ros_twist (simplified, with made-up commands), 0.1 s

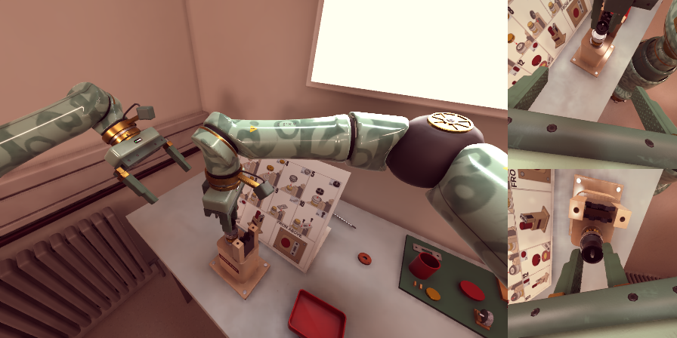R 453 68 187, 0 0 -100, -97 23 0, 27. L 505 209 260, -19 -62 -76, -96 29 0, 110. Base. Camera 172 3 543, 81 3 -59, 3 -100 0

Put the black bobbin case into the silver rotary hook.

right_twist: {linear: {x: 0.006, y: -0.006, z: 0.002}, angular: {x: -0.03, y: 0.03, z: 0.00}}
right_gripper: {position: 0.000}
left_twist: {linear: {x: 0.000, y: 0.000, z: 0.000}, angular: {x: 0.00, y: 0.00, z: 0.00}}
left_gripper: {position: 0.110}
cmd_vel: {linear: {x: 0.000, y: 0.000}, angular: {z: 0.00}}
